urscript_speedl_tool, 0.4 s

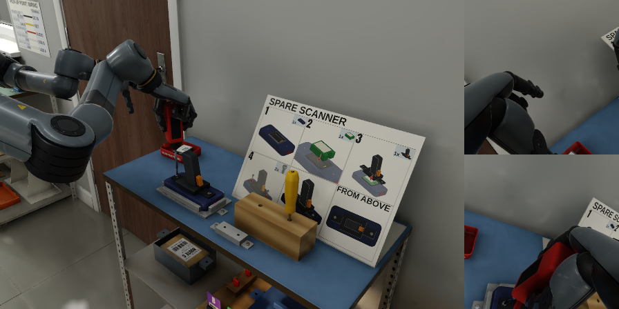R -154 410 961, -2 100 4, 92 0 40, 36, tips 16 18 123, 26 70 125, 6 70 123, -14 43 56. L -254 375 1093, 50 86 11, -71 48 -52, 71, tips 17 13 122, 29 -105 124, 6 -43 75, -13 -40 67. Base. Camera 610, 0 46 89, 100 0 0

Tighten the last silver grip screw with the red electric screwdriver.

speedl(in_tool([0.000, 0.000, 0.008, 0.00, 0.00, 0.00]), a=5) # right
rq_move(201) # right
set_thumb([0.000, 0.000, 0.000]) # right
set_index([0.000, 0.000, 0.000]) # right
set_middle([0.000, 0.000, 0.000]) # right
set_ring([0.000, 0.000, 0.000]) # right
speedl(in_tool([0.000, 0.000, 0.000, 0.00, 0.00, 0.00]), a=5) # left
rq_move(67) # left
set_thumb([0.000, 0.000, 0.000]) # left
set_index([0.000, 0.000, 0.000]) # left
set_middle([0.000, 0.000, 0.000]) # left
set_ring([0.000, 0.000, 0.000]) # left
set_base([0.000, 0.000, 0.000])
